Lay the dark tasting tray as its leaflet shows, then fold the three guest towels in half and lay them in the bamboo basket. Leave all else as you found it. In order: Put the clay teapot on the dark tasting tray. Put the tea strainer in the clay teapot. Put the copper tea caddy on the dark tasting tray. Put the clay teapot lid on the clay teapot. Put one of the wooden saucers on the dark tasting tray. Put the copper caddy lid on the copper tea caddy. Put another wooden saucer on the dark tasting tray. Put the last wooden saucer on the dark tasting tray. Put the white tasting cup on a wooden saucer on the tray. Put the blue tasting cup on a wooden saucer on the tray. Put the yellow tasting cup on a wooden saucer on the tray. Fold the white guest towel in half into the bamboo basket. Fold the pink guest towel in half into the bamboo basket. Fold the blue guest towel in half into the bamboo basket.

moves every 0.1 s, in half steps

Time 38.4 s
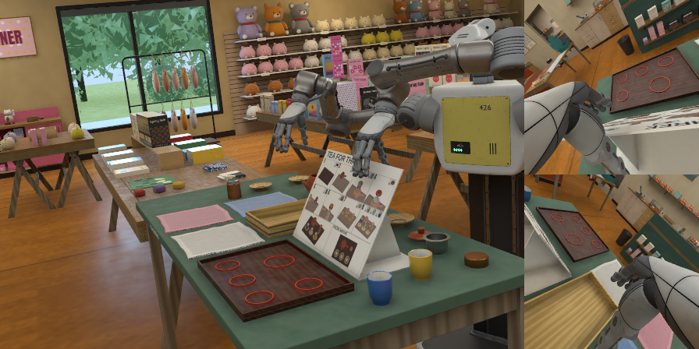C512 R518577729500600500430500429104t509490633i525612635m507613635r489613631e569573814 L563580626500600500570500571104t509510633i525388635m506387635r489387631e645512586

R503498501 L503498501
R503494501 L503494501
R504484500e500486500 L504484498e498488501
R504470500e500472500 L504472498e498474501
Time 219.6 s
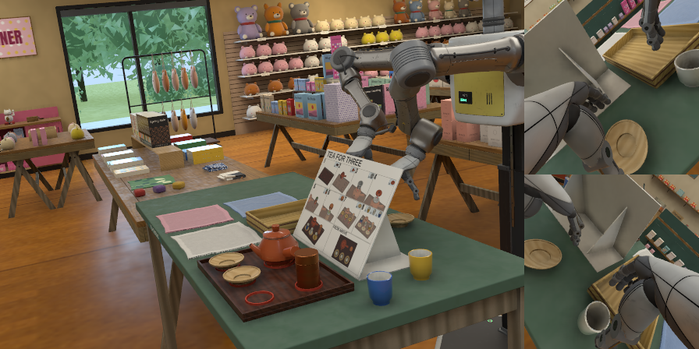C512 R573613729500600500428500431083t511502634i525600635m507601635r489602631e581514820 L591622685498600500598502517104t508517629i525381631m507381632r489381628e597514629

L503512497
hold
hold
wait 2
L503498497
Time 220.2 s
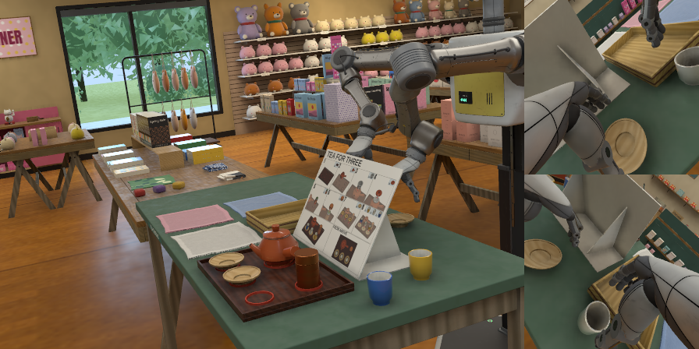C512 R573613729500600500428500431083t511502634i525600635m507601635r489602631e582514820 L591624684498600501598502518104t508517629i525381631m507381632r489381628e597516629

L504498494
hold
hold
hold
R502504499t500502500i500497500m500497500r500497500 L502504499
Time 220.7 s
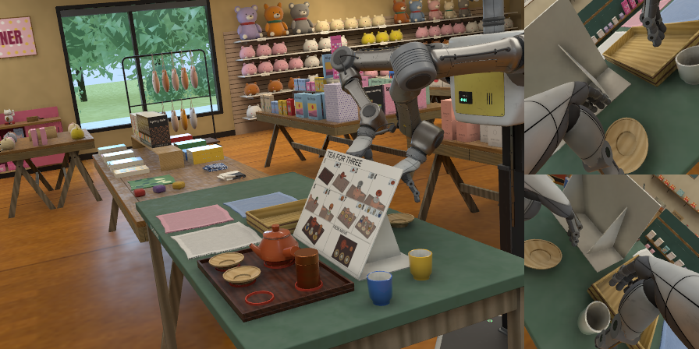C512 R573613729500600500428500431083t511502634i525600635m507601635r489602631e582514820 L591624684498600501598502518104t508517629i525381631m507381632r489381628e597516628

R502512499t500502500i500499500m500499500r500496500 L501510497
R502518499t500507500i500496500m500498500 L503516497
R502522499t500501500i500499500m500498500 L503520497
R504524500t500502500i500498500 L503522497
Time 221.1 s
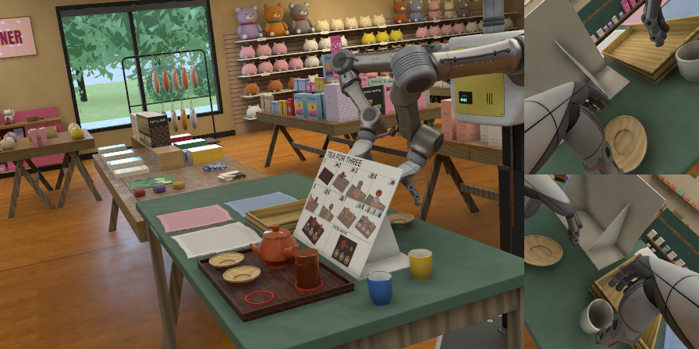C512 R573617729500600500428500431075t511506634i524597635m507598635r489598631e581517819 L591628683498600501598502518104t508517629i525381631m507381632r489381628e597519629

R504524500t500498500i501500500m500499500 L503520497
R503526501t500499500 L503520497
R502524499 L501520497
R502524499e490518487 L501522497
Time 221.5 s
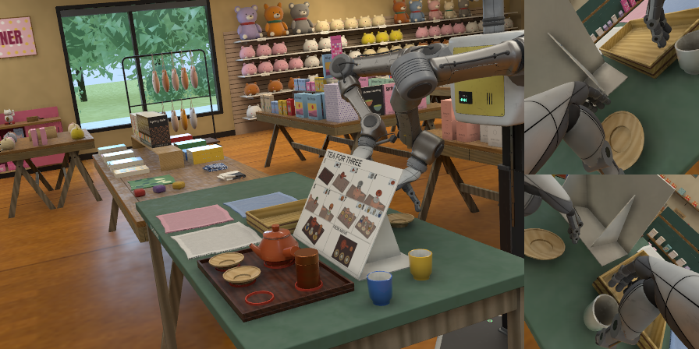C512 R573623730500600500428500431076t511505634i525597635m507597635r489598631e580521818 L591632683498600501598502518104t508517629i525381631m507381632r489381628e597523629

R504522498i499500500 L502520499
R502518499 L502516499
R504512498 L504508498
R502504499 L504502498
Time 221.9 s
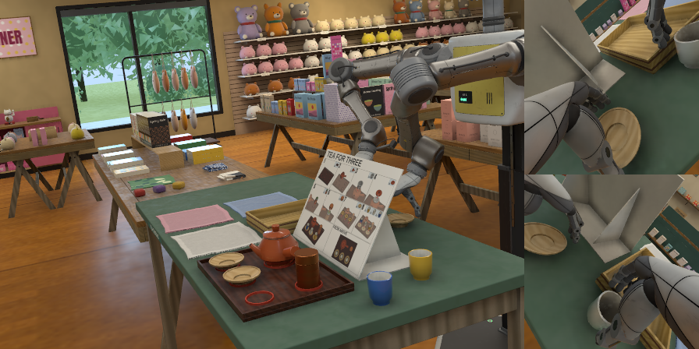C512 R573627730500600500428500431076t511505634i524597635m507597635r489598631e578524816 L591636683498600501598502518104t508517629i525381631m507381632r489381628e597526629

R502500499
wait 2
Lt500497502i500504502m500504502r500504502
Lt500495503i500505503m500505503r500506503
Li500505503m500505503
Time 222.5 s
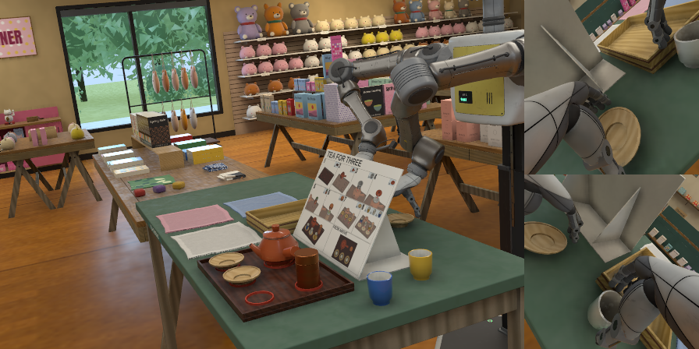C512 R573628730500600500428500431076t511505634i524597635m506597635r489598631e578525816 L591636683498600501598502518104t508515631i525384633m507384634r489384630e597526629

Lt501495502i500505502m500505501r500505501
Lt501494502i500506502m500506501r500505501
Li500505501r500505500
Li500504500m500504500r500506500
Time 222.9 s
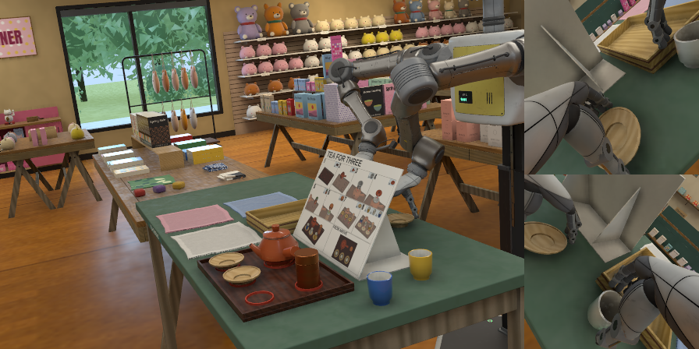C512 R573627730500600500428500431076t511505634i524597635m507597635r489598631e578525816 L591636683498600501598502518103t509509633i525390635m506390635r489390631e597526629

Li500505500m500505500r500505500
Lt500498500i500504500m500505500r500505500
Lt501495500i500505500m500505500r500505500
Lt500499500i500499500m500505500r500505500
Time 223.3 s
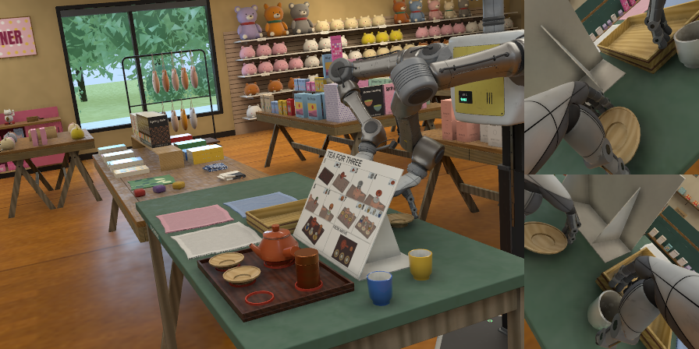C512 R573627730500600500428500431076t511505634i524597635m507597635r489598631e578525816 L591636683498600501598502518095t509507633i525396635m506395635r489397631e597526629

Lt500498500i500501500m500501500
Lt500493502i500503501
Lt500490502i500505501m500501500
Lt500490502m500503500r500501500
